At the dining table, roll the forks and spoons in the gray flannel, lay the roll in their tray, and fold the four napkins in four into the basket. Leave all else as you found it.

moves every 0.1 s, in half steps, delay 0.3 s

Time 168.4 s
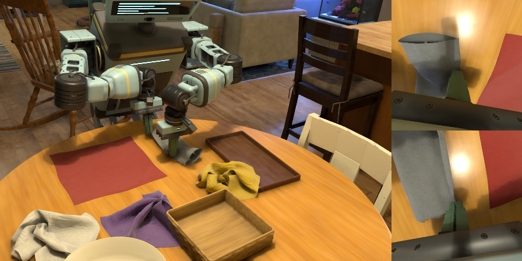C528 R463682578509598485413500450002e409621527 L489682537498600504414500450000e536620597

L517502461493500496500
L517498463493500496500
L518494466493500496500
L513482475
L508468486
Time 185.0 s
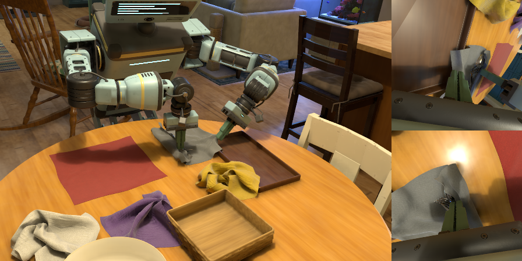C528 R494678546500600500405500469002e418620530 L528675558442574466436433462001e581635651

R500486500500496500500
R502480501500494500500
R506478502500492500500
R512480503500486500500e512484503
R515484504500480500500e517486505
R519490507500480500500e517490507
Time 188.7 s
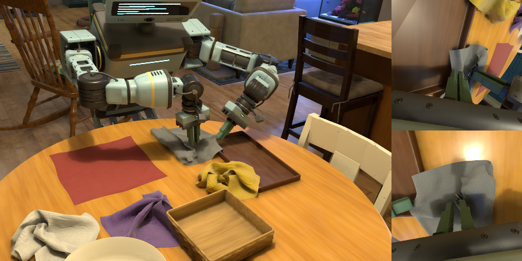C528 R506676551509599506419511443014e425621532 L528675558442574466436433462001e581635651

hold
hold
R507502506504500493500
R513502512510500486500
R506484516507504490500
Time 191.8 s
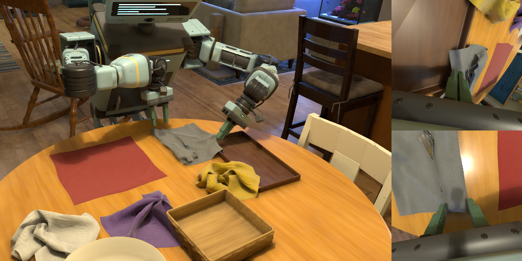C528 R474672578511599487420500440051e415612529 L528675558442574466436433462001e581635651

R522494488498466499500
R524494490500464500500
R524496490500464500500e498498499
R524498490500464500500e500498500
R524498490500464500500e502502501
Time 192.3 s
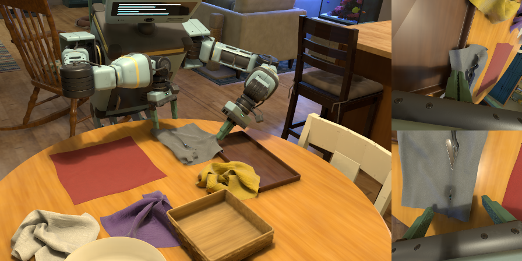C528 R480669575515598490444500417098e414612529 L528675558442574466436433462001e581635651

R524500490500464500500e504504501
R526500491498466499500
R526502491498466499500
R527502491501464498500
R529504492501464498500
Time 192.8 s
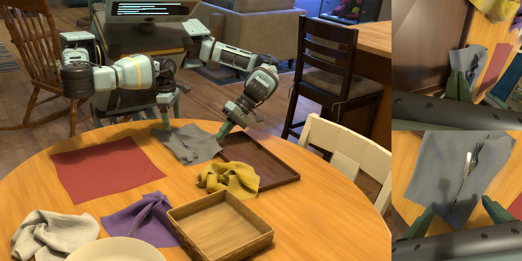C528 R487669572517598496475501403098e414612529 L528675558442574466436433462001e581635651

R529504492501464498500
R529506492501464498500
R527508493501464498500
R526510495499466498500
R526510497499466498500
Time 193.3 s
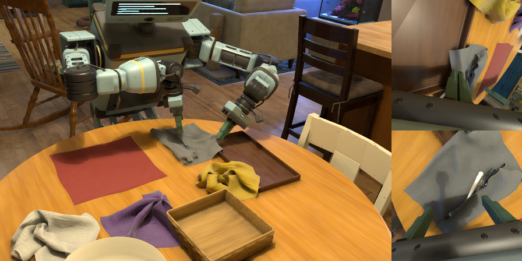C528 R494670570519598502507501400098e417615530 L528675558442574466436433462001e581635651

R523512498501464498500
R521516500501468498500e513508504
R516530500498478499500
R512540501498488499500
R510540503500494500500
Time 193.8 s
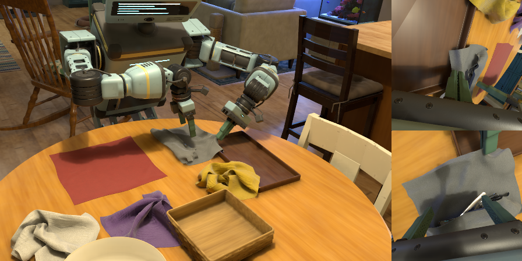C528 R501672569519598509539501408098e421619531 L528675558442574466436433462001e581635651

R506532502
R502516501
R500506500
hold
hold
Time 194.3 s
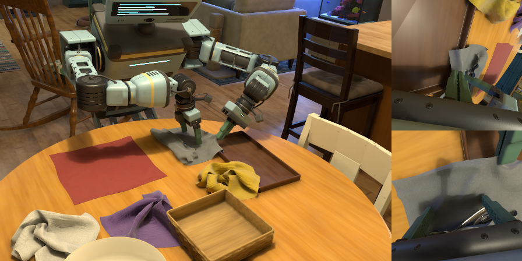C528 R504681569518598510550500413098e424623532 L528675558442574466436433462001e581635651

R498504499
R497506497
R491508495
R489506495
R488502492
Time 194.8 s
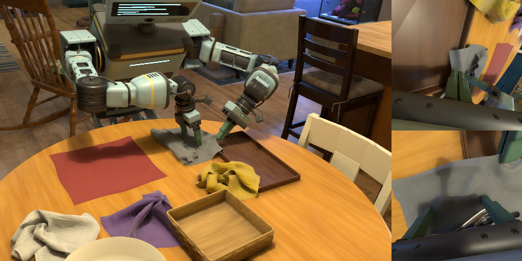C528 R504682569518598510550500413098e424624532 L528675558442574466436433462001e581635651

R486500492
R484500491
R484500491
R486500492
R486500492
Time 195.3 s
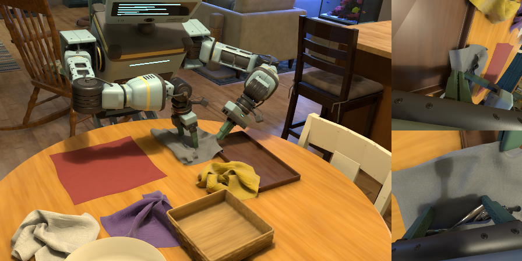C528 R501683567518598510550500413098e420625531 L528675558442574466436433462001e581635651

R488500492
R490500493
R493500496
R495500496
R496500499
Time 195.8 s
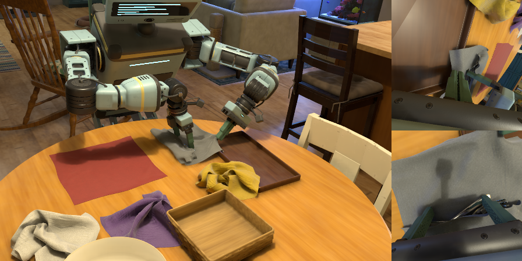C528 R497683565518598510550500413098e416625529 L528675558442574466436433462001e581635651

hold
hold
hold
hold
R504490501e504488501
R509480505500502500500e510482503
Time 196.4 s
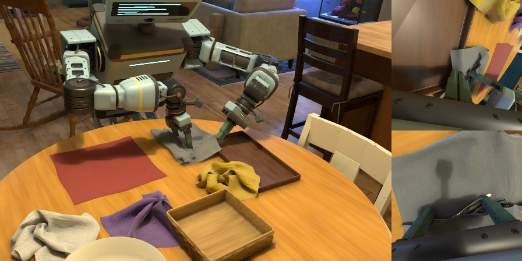C528 R496683565518598510550500413098e415625529 L528675558442574466436433462001e581635651

R513472512500506500500
R512472516500508500500
R510472515500508500500
R508476515500508500500
R506482514500506500500
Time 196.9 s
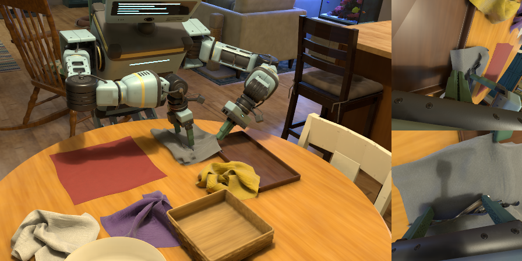C528 R498679566518598510547500412098e417622529 L528675558442574466436433462001e581635651

R503488511500504500500
R500494506
hold
hold
hold
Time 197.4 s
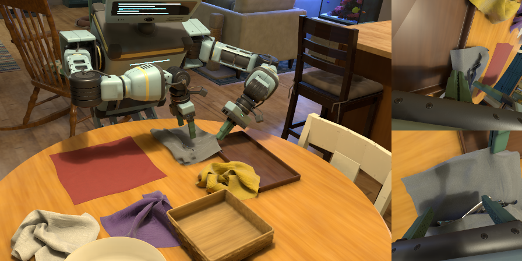C528 R500674570518598509543500410098e420619530 L528675558442574466436433462001e581635651

R499496510500510500460
R500494523500520500460
R499492533500530500460
R498492537501534502460
R498494537501536502466e526480511
R500496537499538502500e528482512
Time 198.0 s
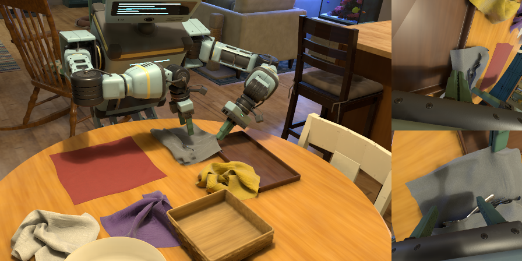C528 R499673573519598507533500406071e421618531 L528675558442574466436433462001e581635651

R500496535499538502500e528488512
R502498536501538502500
R503498532499538502500
R504498530499538502500
R506500529500536500500
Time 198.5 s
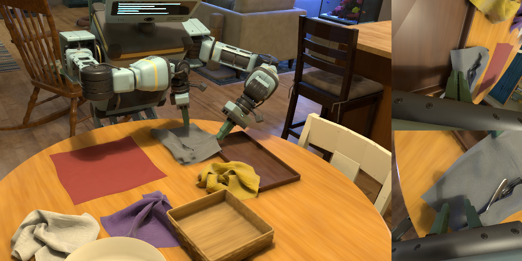C528 R499672583519598500500500400030e428615534 L528675558442574466436433462001e581635651

R507502527500536500500
R509502526502536501500
R509504526502538501500
R509508526500538500500e531496521
R509510526500538500500e533498524
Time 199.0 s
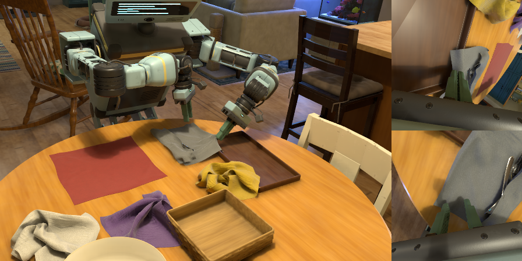C528 R501672591516598494466500406030e436614538 L528675558442574466436433462001e581635651

R512510524500536500500e531500523
R512512522500536500500
R513514520500536500500
R513516520501536498500
R512516518501532498500
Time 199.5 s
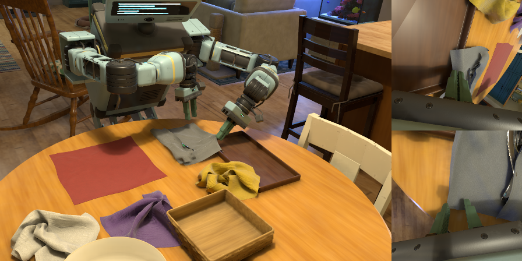C528 R503674597513599489436500423030e445613544 L528675558442574466436433462001e581635651

R511514513500528500500
R508510508500522500500
R507508506500514500500
R503504503500508500500
hold
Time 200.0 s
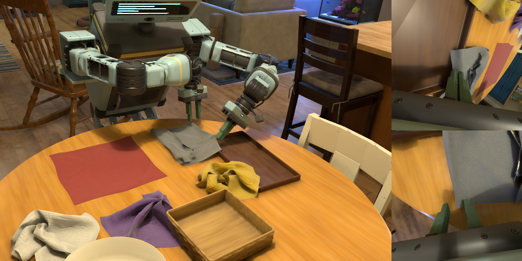C528 R507678602509598485416500446030e452616550 L528675558442574466436433462001e581635651

hold
R507502491
R513504483
R519510478
R519514478
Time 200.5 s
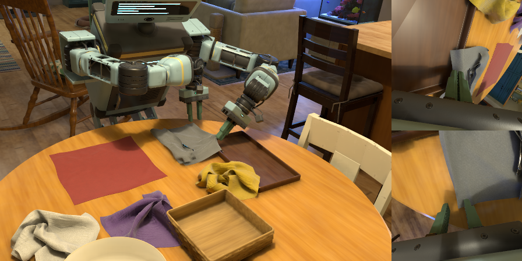C528 R507678603509598485413500450030e453617551 L528675558442574466436433462001e581635651

R513520483e500504500
R507522491
R501520496
R500516500
hold
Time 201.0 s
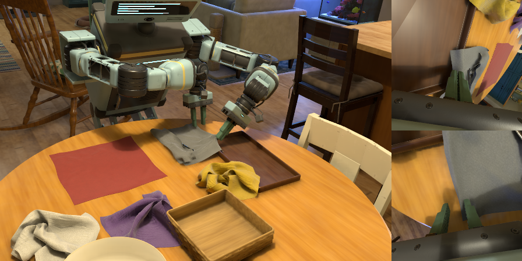C528 R511682597509598485413500450030e453618551 L528675558442574466436433462001e581635651

hold
R501508498500500500495
hold
R502508501501500498495
hold
R502508501501500498495
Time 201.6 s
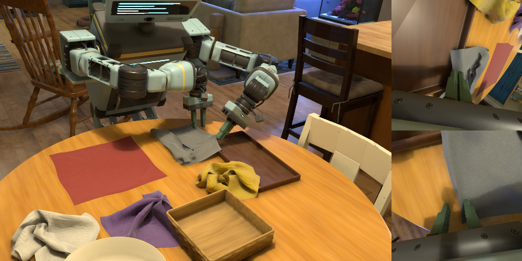C528 R511684597508598485413499450025e453619551 L528675558442574466436433462001e581635651

hold
R502508501500500500495
hold
R502508501501500498497
hold
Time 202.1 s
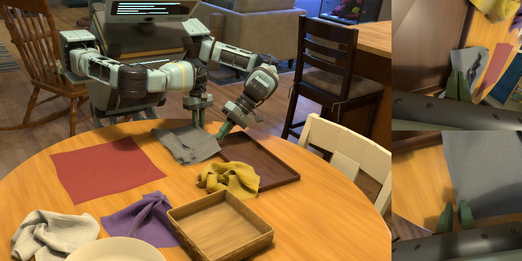C528 R511684597509598485413500450016e453619551 L528675558442574466436433462001e581635651

R500508500502500501497
hold
R502508501500500500497
hold
hold
